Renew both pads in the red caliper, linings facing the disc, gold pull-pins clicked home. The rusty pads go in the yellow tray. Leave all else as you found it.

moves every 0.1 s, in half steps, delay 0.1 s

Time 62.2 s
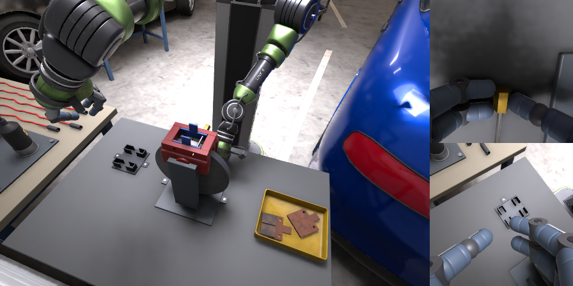C548 R429582346474584547574487566017t500482645i512517647m488517647e465533418 L510669368496600492459491409011t500515630i512486631m488486631e563555433

Lt500495497i500503498
L500500502
Lm500504499
L500502502
Li500504499
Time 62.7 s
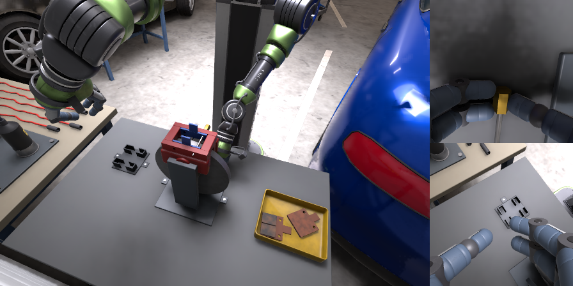C548 R429582346474584547574487566017t500482645i512517647m488517647e465533418 L509669368496600492459491409010t500514628i512486630m488487630e563555432

hold
hold
L502500502
hold
L502498502
hold
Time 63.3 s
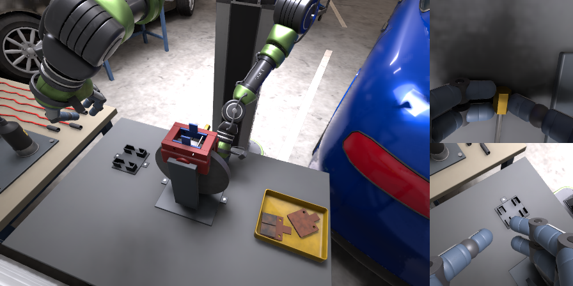C548 R429582346474584547574487566017t500482645i512517647m488517647e465533418 L509669368496600492459491409010t500514628i512487630m488487630e562555432

hold
hold
L502496502
L502492502
L502488502
L502482502
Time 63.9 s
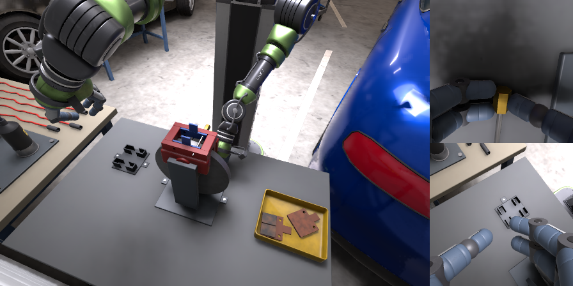C548 R429582346474584547574487566017t500482645i512517647m488517647e465533418 L510669368496600492459491409010t500514628i512487630m488487631e563555433

L502478504
L502474506
L504470508
L506468512
L508468514
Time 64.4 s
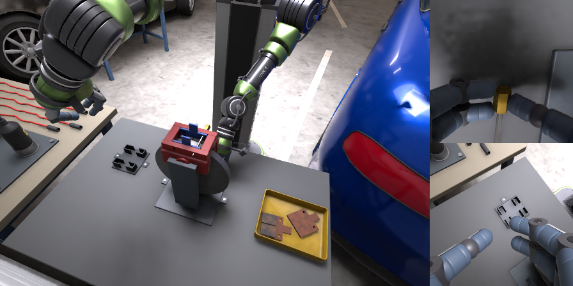C548 R429582346474584547574487566017t500482645i512517647m488517647e465533418 L510665368496600492459491409010t500514628i512487630m488487631e567556436

L506468514
L506472512
L504478510
L502486506
hold
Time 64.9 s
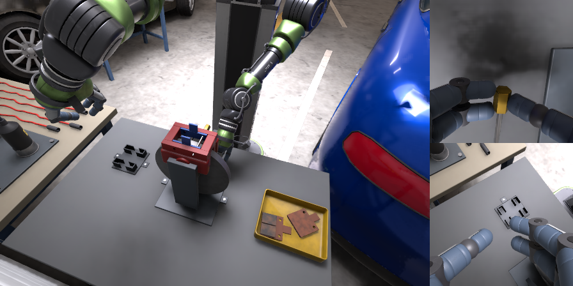C548 R429582346474584547574487566017t500482645i512517647m488517647e465533418 L511659371496600492459491409010t500514628i512487630m488487631e572556442

hold
hold
L504492510502492502500
L509484518504484502500
L511474530508472506500
L513464538512464508500
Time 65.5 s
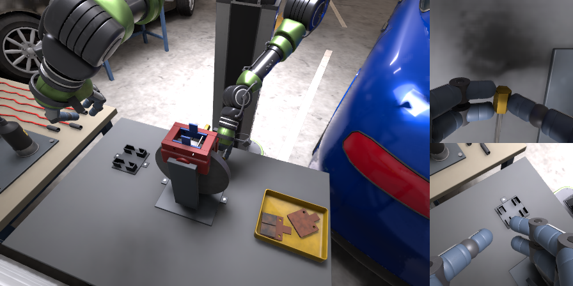C548 R429582345474584547574487566017t500482645i512517647m488517647e465533418 L512657372496600493462492408010t500514628i512487630m488487631e573556443

L511456544516456507500
L508450546516452509500t500496499i500504498m500505497
L504446546518450509500
L499444544518448509500
L493442540518448509500
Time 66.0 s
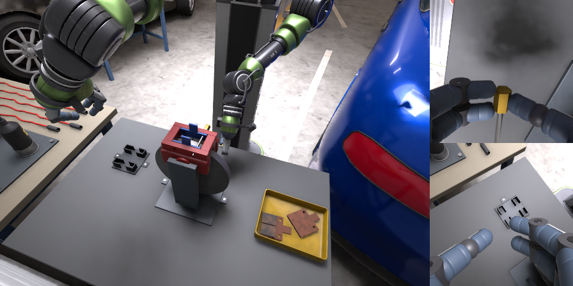C548 R429582346474584547574487566017t500482645i512517647m488517647e465533418 L514649380490600501492500400010t500514629i512487630m488487630e580556449

L491442538516448509500
L487440536516450509500
L485440535516450509500
L483438533518450509500
L481440531518450507500
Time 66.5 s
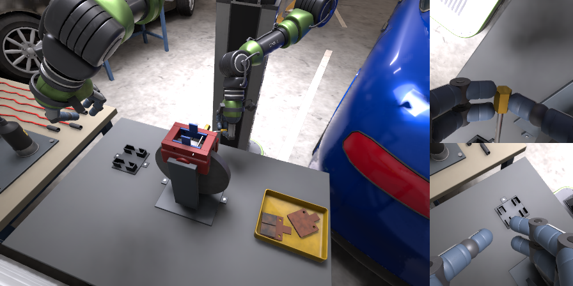C548 R429582346474584547574487566017t500482645i512517647m488517647e465533418 L512637388481598508528513405010t500514630i512487630m488487630e583556451

L479438527518450507500
L477438525518450507500
L475438521516448509500t500494497m500504498
L473440517516448509500
L470440511516450509500
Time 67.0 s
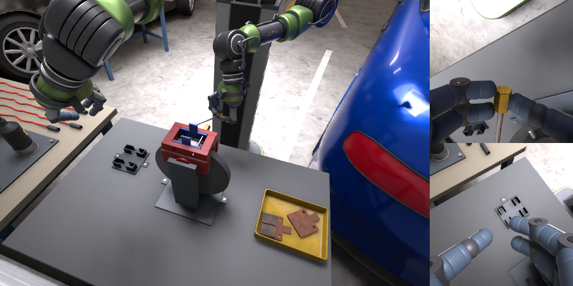C548 R429582346474584547574487566017t500482645i512517647m488517647e465533418 L507624393472595512558527423010t500514629i512487630m488487630e583556450

L470442505518450507500
L468442497518450507500
L466444489518450507500
L465450479514454508500
L467460473512460506500
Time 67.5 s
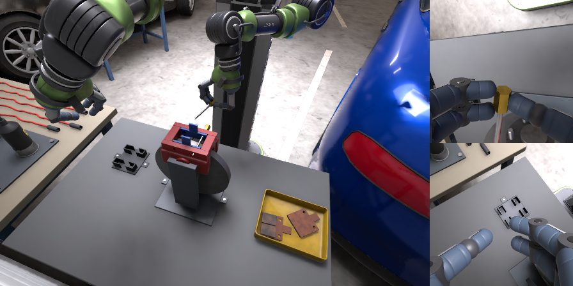C548 R429582346474584547574487566017t500482645i512517647m488517647e465533418 L500612394462592510579538453009t500514629i512487630m488487630e578556447

L473470469508472504500
L479480467506482502500
L487490472
L491496478
L496498488
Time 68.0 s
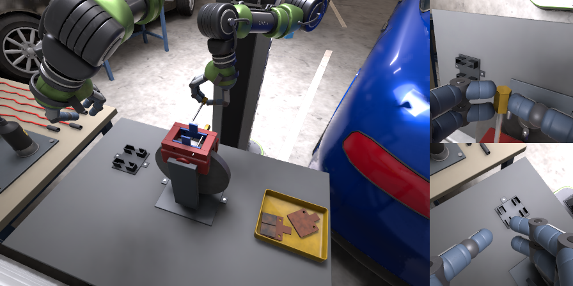C548 R429582346474584547574487566017t500482645i512517647m488517647e465533418 L495606387457590508586543472009t500514629i512487630m488487630e571556441

hold
hold
hold
L500500502
L498500500
L494500496498500502500
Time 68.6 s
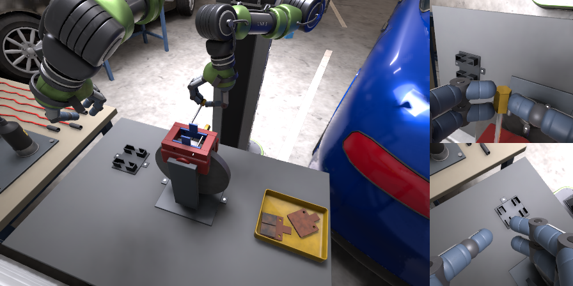C548 R429582346474584547574487566017t500482645i512517647m488517647e465533418 L494606386457590508586543473009t500514629i512487630m488487630e570556440

L494500494
L494500490496500502500
L494500488
L494500488
L496500488
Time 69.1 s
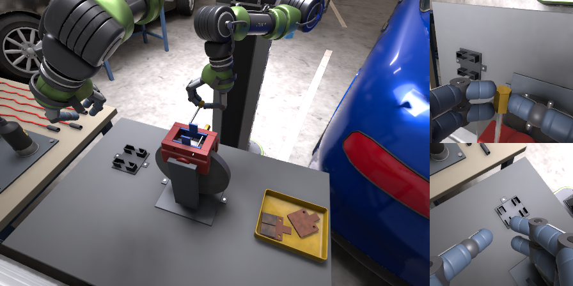C548 R429582346474584547574487566017t500482645i512517647m488517647e465533418 L493607384457590507586543472009t500514629i512487630m488487630e569556440

L496498488
L496498488
L496498488
L496498488
L496498486
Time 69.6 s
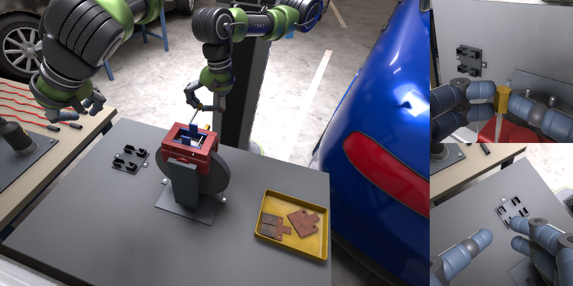C548 R429582346474584547574487566017t500482645i512517647m488517647e465533418 L492607381456590507586544472009t500514629i512487630m488487630e567556438

L496498486
L496498486
L496498488
L498500488
L498500488
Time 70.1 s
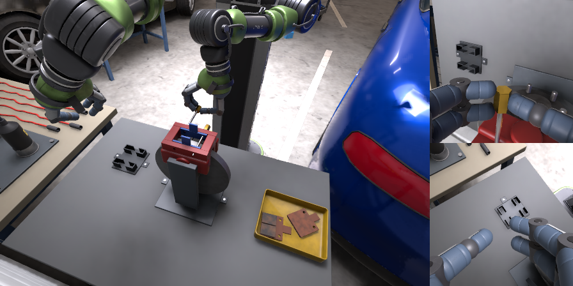C548 R429582346474584547574487566017t500482645i512517647m488517647e465533418 L490606377456590507586544472009t500514629i512487630m488487630e565556436

L496500488
L496498488
L496498488
L496498488
L496498490
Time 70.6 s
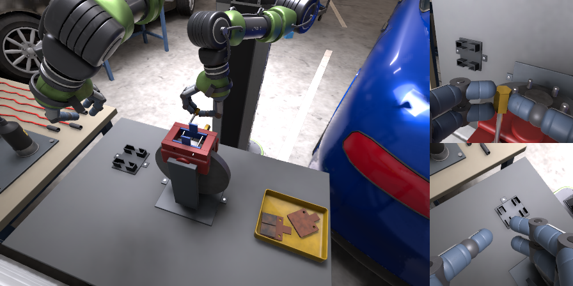C548 R429582346474584547574487566017t500482645i512517647m488517647e465533418 L490607375456590507586543472009t500514629i512487630m488487630e563555434

L498498494
hold
L500498498
Lt500494496i500503499m500503499
hold
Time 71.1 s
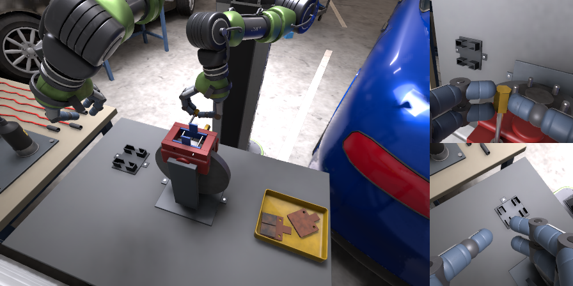C548 R429582346474584547574487566017t500482645i512517647m488517647e465533418 L489607374457590507586543472009t500514629i512487630m488487630e562555433

hold
R510500504496510496500t500498500i500502500m500502500 Lt500497498i500502499m500502499
R522500505492520492500 L500498500t500500501i500501500m500501500
R538502507485536484500 Lt500502501i500499500m500499500
R552504506481546479500 L500500502t500503500i500497499m500497499
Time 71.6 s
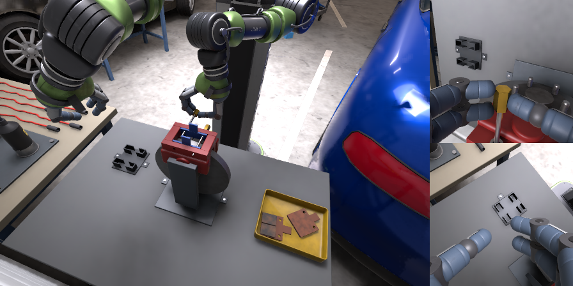C548 R431582346479586546578486562020t500481645i512518647m488518647e465533418 L489607374457590507586543472011t500514629i512486631m488487631e562555433

R560506508477556473500 Lt500504499i500496499m500496499
R566506508477562471500 L500500504t500507500i500494500m500493500
R568506508477566471500
R570506508479568471500
R570506508479568471500
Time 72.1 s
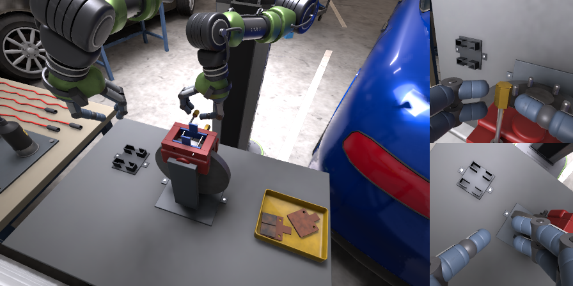C548 R445584347513594533593477528021t500480645i512519647m488519647e464534419 L489607374457590506586543472024t500521629i512480630m488480631e562555433

R570504506479568471500 L502496502i500499500
R570502504479566471500 L504492502
R570502504481566471500 L508484500
R568500504481568471500 L518470499
R568498506481568473500 L528456495500498502500
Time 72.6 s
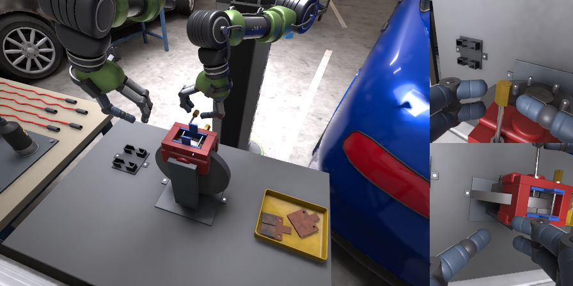C548 R460585347542591506591459488021t500480645i512519647m488519647e463539426 L490605374456590506586544472026t500522630i512479631m488479631e563555433

R568496508483570473500 L545446482498494506500
R570494510483568473500 L561444468496488510500
R568492512485570470500 L578450447495480516500
R568490514485570470500 L592460431493474520500
R567488516487570470500 L599474417489468522500
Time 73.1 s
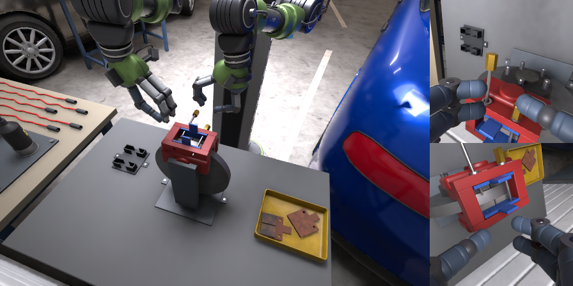C548 R474584347553580471566440455021t500480645i512519647m488519647e465547438 L501595367450587501584549477026t500522630i512479631m488479631e567556435

R565488518489570472500 L603482406487466524500
R563490522489570470500 L603492402485466525500
R561492526491570470500 L601496401485466525500
R557496530491570470500 L597502405485466525500
R555500532491570470500 L591502409485468523500
